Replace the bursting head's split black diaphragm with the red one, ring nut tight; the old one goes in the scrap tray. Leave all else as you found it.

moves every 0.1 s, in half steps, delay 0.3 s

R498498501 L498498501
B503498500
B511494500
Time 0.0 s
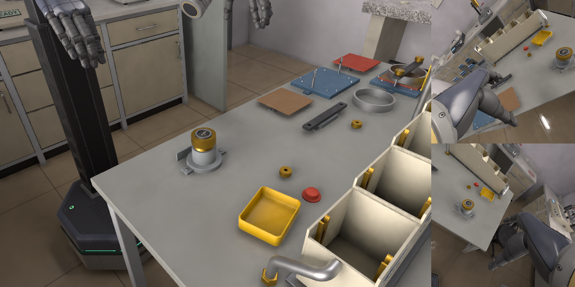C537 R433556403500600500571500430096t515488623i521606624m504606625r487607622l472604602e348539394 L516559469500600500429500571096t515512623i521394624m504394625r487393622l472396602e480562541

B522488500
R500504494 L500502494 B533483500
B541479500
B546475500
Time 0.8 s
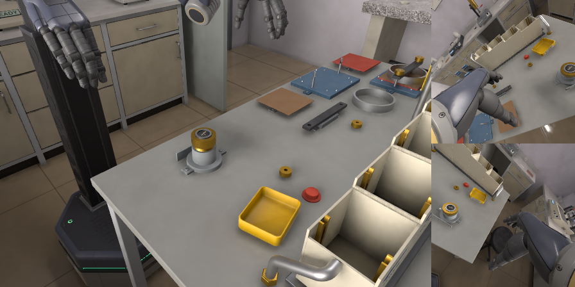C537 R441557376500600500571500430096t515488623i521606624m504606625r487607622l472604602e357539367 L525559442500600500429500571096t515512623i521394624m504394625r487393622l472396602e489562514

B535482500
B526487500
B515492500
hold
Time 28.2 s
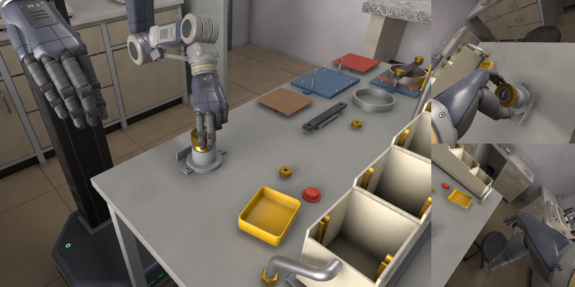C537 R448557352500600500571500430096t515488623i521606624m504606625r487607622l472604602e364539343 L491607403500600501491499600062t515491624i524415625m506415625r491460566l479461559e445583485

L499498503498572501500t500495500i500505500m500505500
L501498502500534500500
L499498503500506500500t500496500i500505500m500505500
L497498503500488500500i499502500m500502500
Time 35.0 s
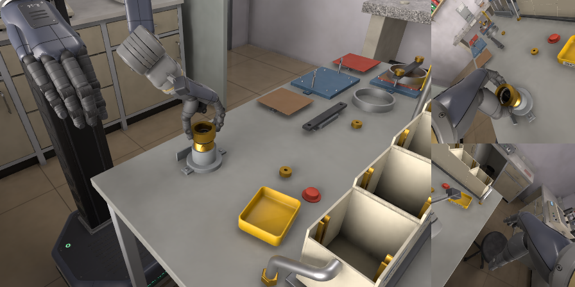C537 R448556352500600500571500430096t515488623i521606624m504606625r487607622l472604602e364539343 L491603403500600500416500446052t516487624i524420625m506420625r490457556l478458551e449578460

hold
L499486503e488496490
L502474499500502500500e479494482
L522470484500514500500e492492477
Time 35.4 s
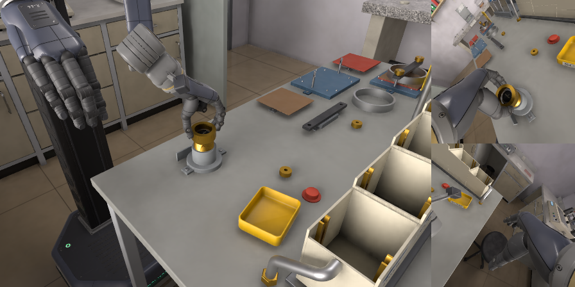C537 R448557352500600500571500430096t515488623i521606624m504606625r487607622l472604602e364539343 L491603402500600500416500446052t516487624i524420625m506420625r490457556l478458551e448578459

L544476469500528500500e509490478
L563492456500534500500
L572510448500536500500
L569528451500536500500
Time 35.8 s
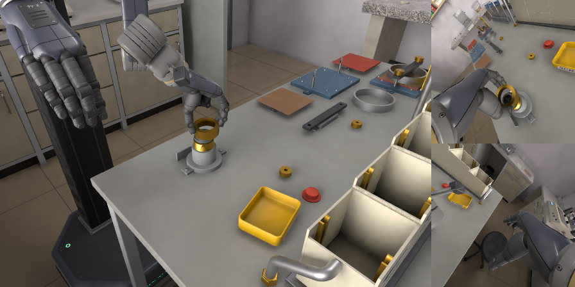C537 R448556352500600500571500430096t515488623i521606624m504606625r487607622l472604602e364539343 L496597399500600500410500456052t516487624i524420625m506420625r490457556l478458551e447576455

L558546460497536499500
L535564474497536499500
L517574489497536499500t500482497l500500499
L508572497497536499500
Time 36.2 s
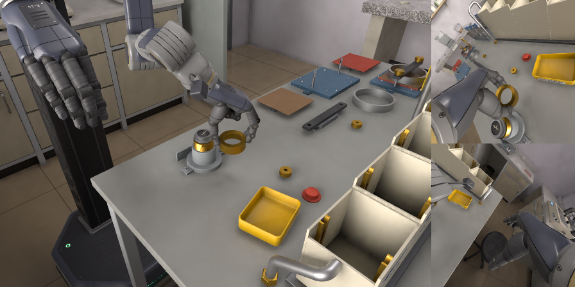C537 R449557352500600500571500430096t515488623i521606624m504606625r487607622l472604602e364539343 L509602389499600501402500478052t516487624i524420625m506420625r490457556l478458551e451574451

L503562501498536501500
L499546503500532500500
L499526503499526498500
L499512503497518499500
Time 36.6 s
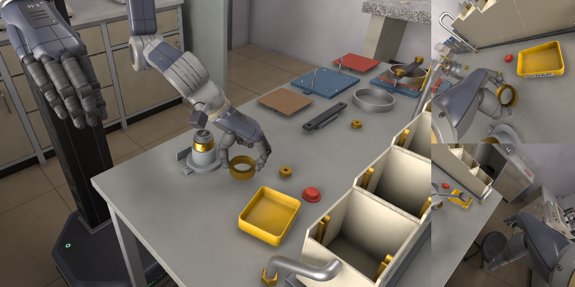C537 R448556352500600500571500430096t515488623i521606624m504606625r487607622l472604602e364539343 L513617386500600500400500505052t515487624i524420625m506420625r490457556l478458551e452577457

L497510503498510501500t500486499i499507500m500507499
L498510505501506502500t500496500i500502500m500503500
L498508505503506501500t500501500i500499500m500499500
Lt500502500i500498500m500498500
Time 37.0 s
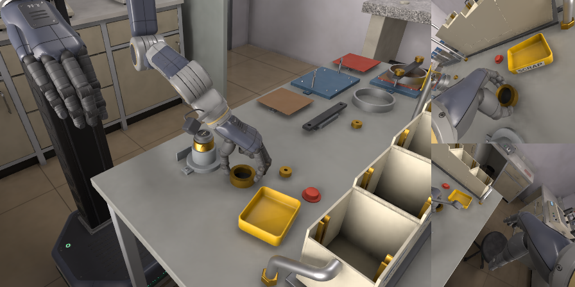C537 R448556352500600500571500430096t515488623i521606624m504606625r487607622l472604602e364539343 L513622385500600499403500524052t515487624i524420625m506419625r490457556l478458551e452579463

L500506504500500500500t500503500i500497500m500497500
Lt500504500i500496500m500496500
Lt500504500i500496500m500496500r500500503l500501503
Lr500501503
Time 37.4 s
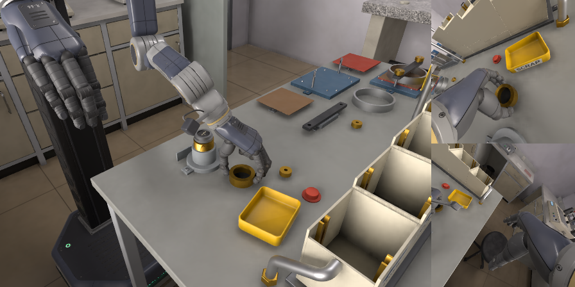C537 R448557352500600500571500430096t515488623i521606624m504606625r487607622l472604602e364539343 L513623386500600500404500526056t515489624i524418625m506418625r490457556l478458551e452579463

Lt500501500r500502507l501502506
L499488503r500501504l501501503
L499468503i499500500
L498448501500508500500r500500502l500500502
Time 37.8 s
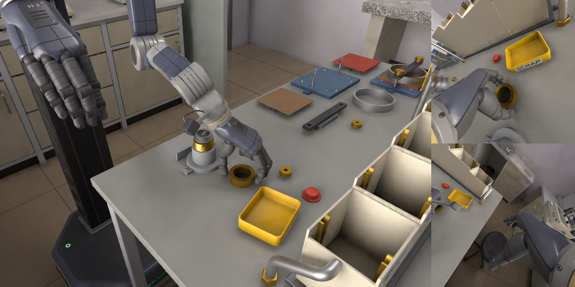C537 R448556352500600500571500430096t515488623i521606624m504606625r487607622l472604602e364539343 L513623386500600500403500526064t515493624i524414625m506414625r490458558l478459553e452579463

L497434503500522500500
L491424510500532500500t500494500i500505500m500505500r500501504l500501503
L481418518500536500500
L464430530500536500500i500505500m500505500l501500502
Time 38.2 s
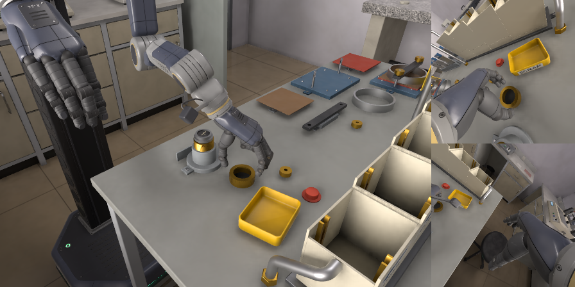C537 R448557352500600500571500430096t515488623i521606624m504606625r487607622l472604602e364539343 L513613386500600500406500533064t515493624i523414625m506414625r490459563l478461557e452579463

L442456545500534500500t500497500i500502500m500501500
L427478557501534502500t501493500i500504500m500503499r500500498l501499498
L424492560501534502500t500499500i500501500m500501500r499500500l501500500
L437508549500534500500t500495500i500503500m500504500r500500499l500500499
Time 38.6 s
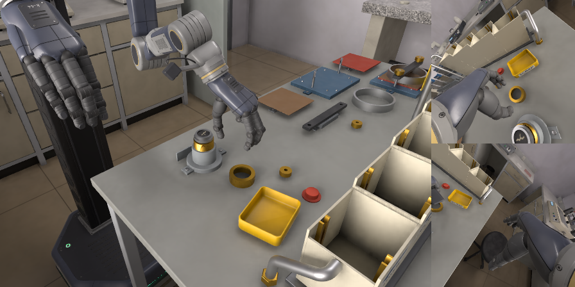C537 R448557352500600500571500430096t515488623i521606624m504606625r487607622l472604602e364539343 L505599392501600500418501557053t515487624i523419625m506419625r490460566l479461560e450581470

L459526532500536500500t500503500i500499500m501500500r500500501l500500501
L480532516501534502500t500502500
L494528507501528502500m500499500l500500501
L501520502500522500500t500491500i500509500m500509500
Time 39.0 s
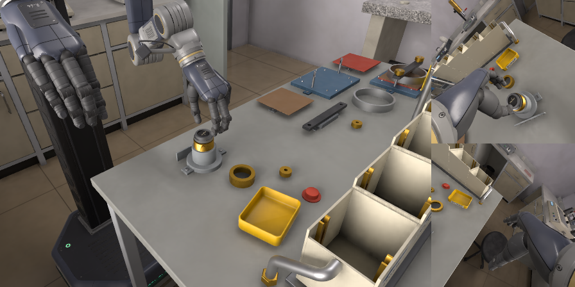C537 R448556352500600500571500430096t515488623i521606624m504606625r487607622l472604602e364539343 L492599401501600500434501575047t515483624i523421625m506421625r490460565l479461559e445583482

L501512502498512501500t500488500i500512500m500512500
L499506503498504501500t500488500i500512500m500512500
L499502503500502500500i500512500m500509500
Lt500497499i500500499m500501499
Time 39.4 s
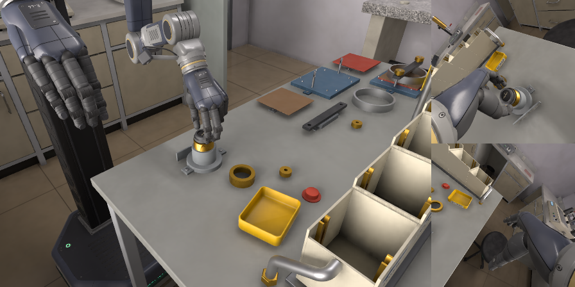C537 R449557352500600500571500430096t515488623i521606624m504606625r487607622l472604602e364539343 L491605402500600500450500587037t515479624i524427625m507428625r490460566l479461560e442583488

Lt501492498i499501499m500503498r500500497l500500498
Lt501490498l501500497
Lt501489498i499504499m499505499r500500497
Lr500500497l501499497
